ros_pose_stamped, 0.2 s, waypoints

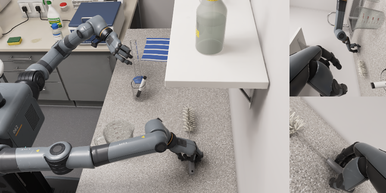R 809 -45 19, 7 -5 -100, 99 8 7, 37, tips 18 26 124, 26 79 126, 6 81 124, -13 40 61. L 541 315 247, 75 0 -66, -23 94 -26, 23, tips 17 -20 124, 26 -73 125, 6 -44 75, -13 -41 66. Camera 828 -730 1059, -16 69 -70, 99 13 -10
right_pose: {position: {x: 0.8089, y: -0.0446, z: 0.0191}, orientation: {x: 0.677, y: 0.735, z: 0.007, w: 0.041}}
right_gripper: {position: 0.0370}
right_thumb: {thumb_x: 0.0177, thumb_y: 0.0265, thumb_z: 0.1240}
right_index: {index_x: 0.0265, index_y: 0.0792, index_z: 0.1259}
right_middle: {middle_x: 0.0056, middle_y: 0.0808, middle_z: 0.1242}
right_ring: {ring_x: -0.0132, ring_y: 0.0400, ring_z: 0.0608}
left_pose: {position: {x: 0.5405, y: 0.3148, z: 0.2469}, orientation: {x: -0.163, y: 0.897, z: -0.072, w: 0.404}}
left_gripper: {position: 0.0226}
left_thumb: {thumb_x: 0.0170, thumb_y: -0.0196, thumb_z: 0.1237}
left_index: {index_x: 0.0259, index_y: -0.0735, index_z: 0.1248}
left_middle: {middle_x: 0.0056, middle_y: -0.0439, middle_z: 0.0747}
left_ring: {ring_x: -0.0131, ring_y: -0.0406, ring_z: 0.0665}

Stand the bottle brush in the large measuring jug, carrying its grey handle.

right_pose: {position: {x: 0.8076, y: -0.0450, z: 0.0193}, orientation: {x: 0.677, y: 0.735, z: 0.008, w: 0.041}}
right_gripper: {position: 0.0532}
right_thumb: {thumb_x: 0.0167, thumb_y: 0.0095, thumb_z: 0.1240}
right_index: {index_x: 0.0265, index_y: 0.0832, index_z: 0.1249}
right_middle: {middle_x: 0.0056, middle_y: 0.0838, middle_z: 0.1252}
right_ring: {ring_x: -0.0132, ring_y: 0.0403, ring_z: 0.0660}
left_pose: {position: {x: 0.5402, y: 0.3147, z: 0.2472}, orientation: {x: -0.163, y: 0.897, z: -0.072, w: 0.404}}
left_thumb: {thumb_x: 0.0171, thumb_y: -0.0194, thumb_z: 0.1237}
left_index: {index_x: 0.0265, index_y: -0.0735, index_z: 0.1248}
left_middle: {middle_x: 0.0056, middle_y: -0.0440, middle_z: 0.0741}
left_ring: {ring_x: -0.0133, ring_y: -0.0406, ring_z: 0.0666}
